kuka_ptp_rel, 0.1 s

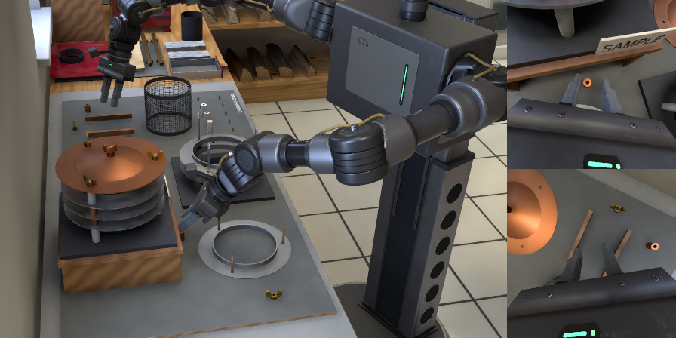R joints 106 75 -122 67 -55 18 -107, 513 -684 99, 37 11 -92, 25 -97 -1, 34. L joints 87 3 -109 82 -34 -19 -66, 618 -100 63, 42 -48 -77, -75 -66 0, 34. Torso joints 726. Base. Camera 1291 1017 1019, -52 -67 -53, -80 60 3

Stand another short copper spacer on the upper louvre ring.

R: PTP_REL {A1 -2.76, A2 -0.66, A3 0.70, A4 -4.95, A5 2.96, A6 1.63, A7 1.94}
